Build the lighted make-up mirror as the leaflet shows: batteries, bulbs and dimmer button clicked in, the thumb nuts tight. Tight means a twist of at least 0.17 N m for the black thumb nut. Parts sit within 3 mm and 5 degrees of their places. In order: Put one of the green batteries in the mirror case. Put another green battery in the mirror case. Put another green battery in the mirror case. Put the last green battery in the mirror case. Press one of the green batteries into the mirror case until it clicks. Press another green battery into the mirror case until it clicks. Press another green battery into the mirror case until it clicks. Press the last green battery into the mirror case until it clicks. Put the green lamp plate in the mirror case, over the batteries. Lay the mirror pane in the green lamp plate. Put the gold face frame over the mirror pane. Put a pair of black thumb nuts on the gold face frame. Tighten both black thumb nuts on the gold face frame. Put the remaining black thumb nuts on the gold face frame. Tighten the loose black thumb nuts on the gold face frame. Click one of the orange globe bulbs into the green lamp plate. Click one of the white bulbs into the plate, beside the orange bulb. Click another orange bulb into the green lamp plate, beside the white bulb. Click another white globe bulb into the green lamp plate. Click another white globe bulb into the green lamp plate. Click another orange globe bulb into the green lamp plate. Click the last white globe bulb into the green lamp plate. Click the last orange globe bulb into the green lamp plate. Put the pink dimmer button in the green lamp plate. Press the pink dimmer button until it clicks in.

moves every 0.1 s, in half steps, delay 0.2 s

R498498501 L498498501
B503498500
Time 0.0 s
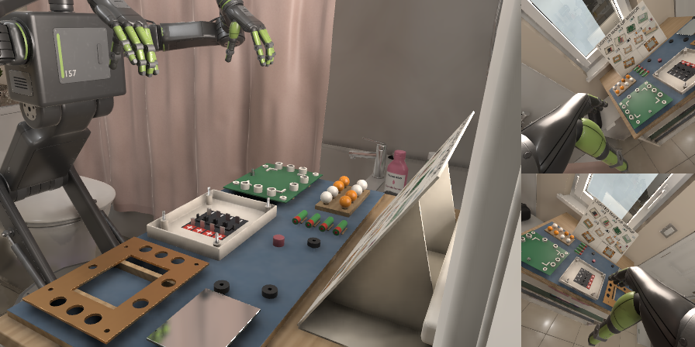C520 R437527473500600500583500444096t515488623i521606624m504606625r487607622l472604602e356509450 L491530547500600500418500557096t515512623i521394624m504394625r487393622l472396602e475515631

B510493502
B519487504
B528481505
B537475506
B544470508
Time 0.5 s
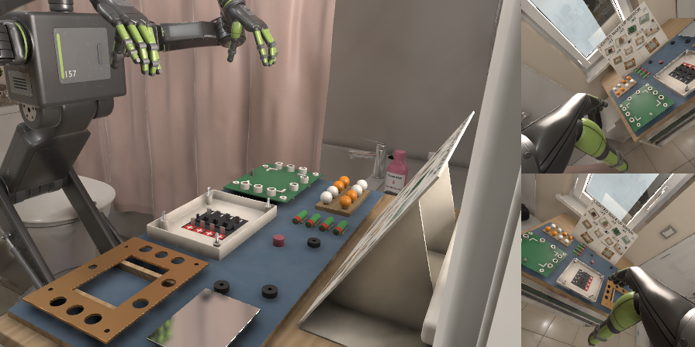C520 R440526469500600499583499445096t515488623i521606624m504606625r487607622l472604602e359509445 L493529543500600499418500557096t515512623i521394624m504394625r487393622l472396602e476515627

B549466509
B552464510
B554463510
B554464510
B552465509
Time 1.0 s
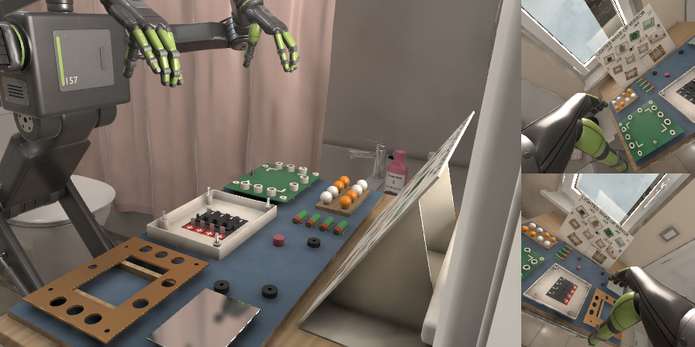C520 R455527442500600500585500447096t515488623i521606624m504606625r487607622l472604602e373509418 L506530517499600500416500554096t515512623i521394624m504394625r487393622l472396602e486515603

B548467509
B543471508
B536476507
B528481505
B520486503
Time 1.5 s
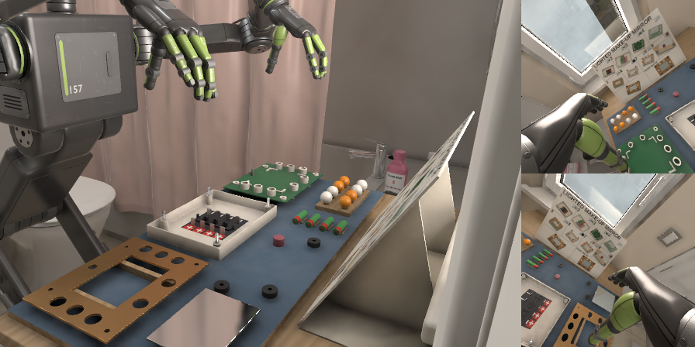C520 R473527413500600500587500450096t515488623i521606624m504606625r487607622l472604602e393509384 L520530490499600500414499551096t515512623i521394624m504394625r487393622l472396602e498515574

B510493502
hold
hold
hold
hold
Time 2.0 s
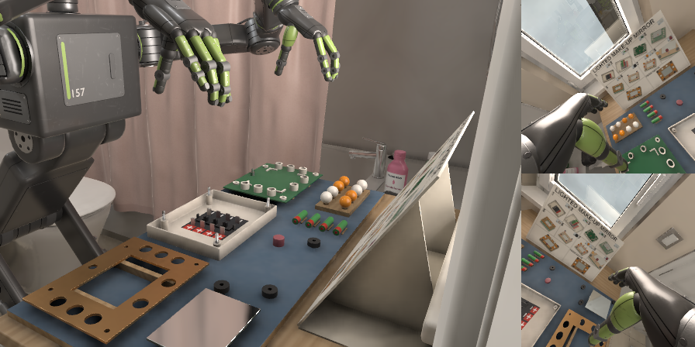C520 R476527409500600500587500451096t515488623i521606624m504606625r487607622l472604602e397509378 L523529486500600500414500550096t515512623i521394624m504394625r487393622l472396602e501515569

hold
hold
hold
hold
hold
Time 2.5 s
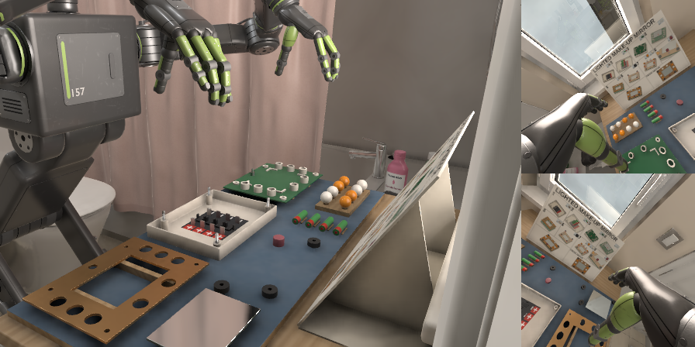C520 R476527409500600500587500451096t515488623i521606624m504606625r487607622l472604602e397509379 L523530486499600500414499550096t515512623i521394624m504394625r487393622l472396602e501515568

hold
R498500499
R499508502500496500500
R499518504501490502500e499522496
R496530505503482505500e501532496
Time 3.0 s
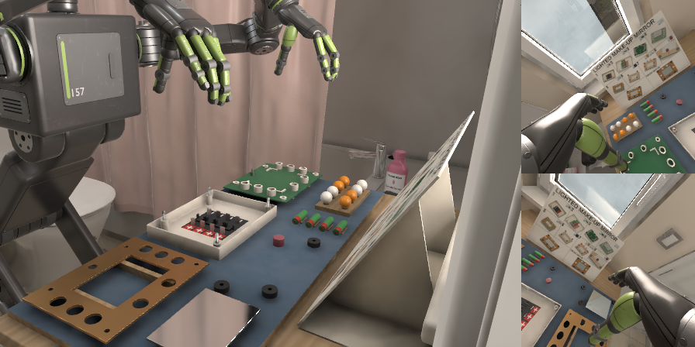C520 R476527409500600500587500451096t515488623i521606624m504606625r487607622l472604602e397509378 L523530486500600500414500550096t515512623i521394624m504394625r487393622l472396602e501515569

R494542507503478505500e494546492
R492550508503474505500e490556491
R491558510505468504500e488564492 Le501500496
R487564509505466504500e485568496
R483568508504466501500e478574498
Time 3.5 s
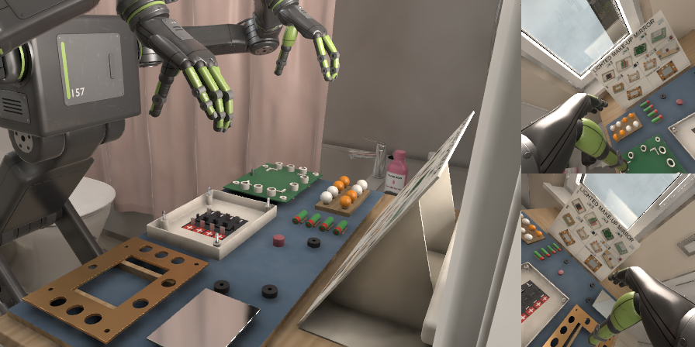C520 R475538411496600502595504469096t515488623i521606624m504606625r487607622l472604602e396519377 L523530486499600500414500550096t515512623i521394624m504394625r487393622l472396602e501515568

R481568507502466499500e469572498
R478566506501466498500e466568501
R476562506501468498500e465566505
R475556501501472496500e459558505
R475552501499474496500e461552508
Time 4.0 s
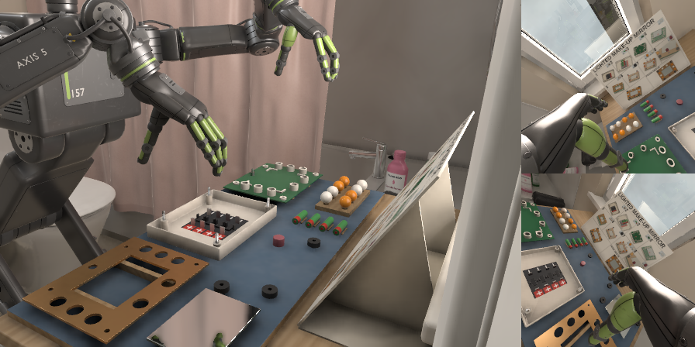C520 R470558412495600503600505504096t515488623i521606624m504606625r487607622l472604602e387541377 L523530486500600500414500550096t515512623i521394624m504394625r487393622l472396602e501515568

R477544502497478495500e464546509
R481536501497482495500e469536508
R484528500499486496500e474524505
R487518501499490498500e484520506
R491510502e493512504
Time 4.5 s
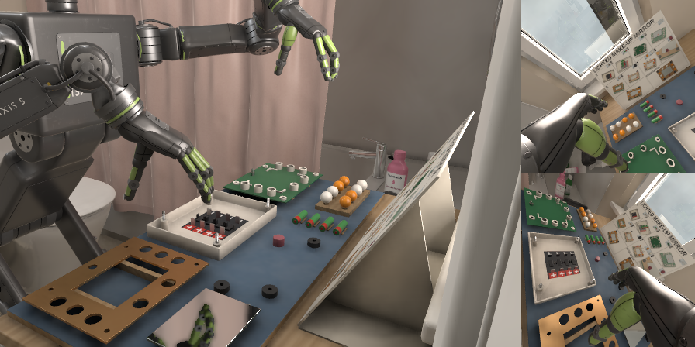C520 R465570412499600501597500523096t515488623i521606624m504606625r487607622l472604602e378552379 L523530486499600500414500550096t515512623i521394624m504394625r487393622l472396602e501515568

R495502503500498500500
R498498499
hold
hold
hold
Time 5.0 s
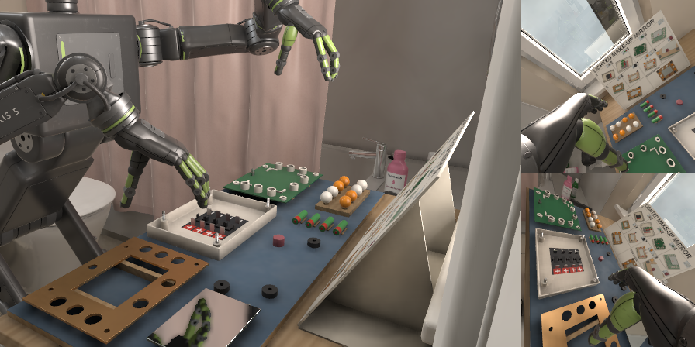C520 R464572412500600500597500526096t515488623i521606624m504606625r487607622l472604602e376553379 L523530486500600500414500550096t515512623i521394624m504394625r487393622l472396602e501515568

hold
R497496503
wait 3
Lm500501500
Li498500500m500515500r500508501l500501501
Li496500500m500547485r500538496l502520507
Li495500500m501555465r502563471l505552498
Lm502541453r502553450l507562471
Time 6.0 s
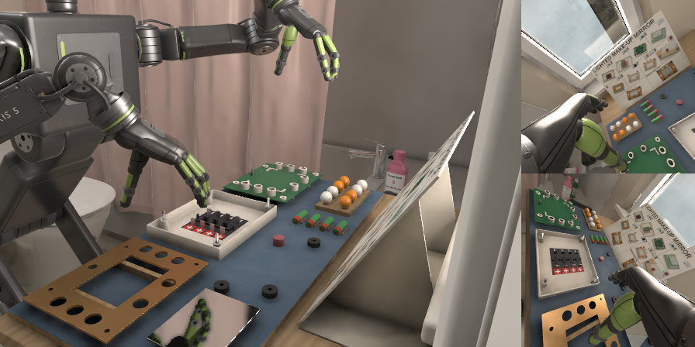C520 R464571412500600500597500526096t515488623i521606624m504606625r487607622l472604602e377553379 L523530486500600500414500550096t515512623i520394624m504404625r488399622l472397603e501515568

Li498500500m502517465r502525452l505540452
Lr501504474l502513464
Ll500500483
Lm500500498r500500498
Rm500499500 Lm500500499r500500498l500499497
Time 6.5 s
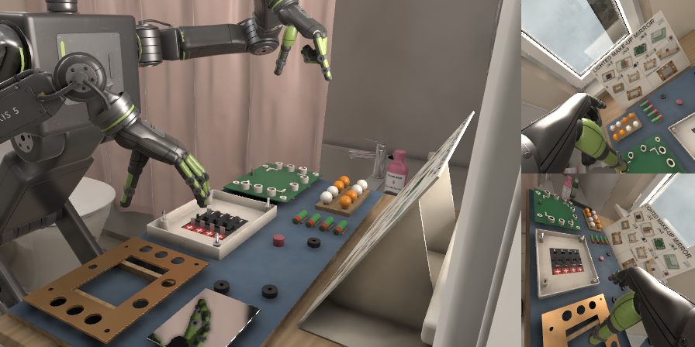C520 R464571412500600500597500526096t515488623i521606624m504606625r487607622l472604602e377553379 L523530486500600500414500550072t515512623i516395624m506456576r490460569l479462565e501515568

Ri498500500m500485500r500492501l500499501
Ri496500500m500453485r500462496l502480507
Ri495500500m501445465r502437471l505448498
Rm502459453r502447450l507438471 Ll501500500
Ri498500500m502483465r502475452l505460452
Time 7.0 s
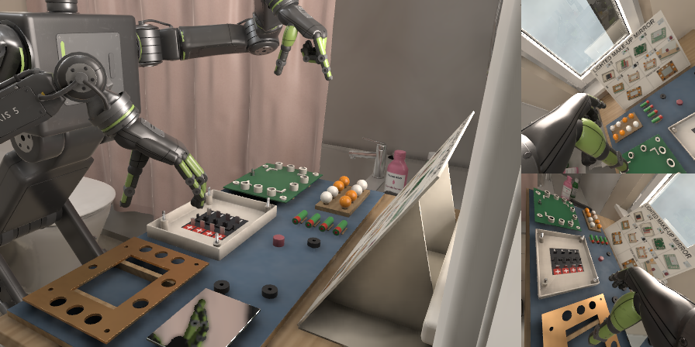C520 R464571412500600500597500526092t515488623i519606624m504585623r487592623l472599605e377553379 L523530486500600500414500550072t515512623i515394624m506456574r490460566l478461560e501515568

Rl502487464
Rm501499495l500500483
hold
Rt500511501i500489501m500500499r501500498l501501497 L499508498500508500500t500489501i500511501
L499524489502522499500t500488501
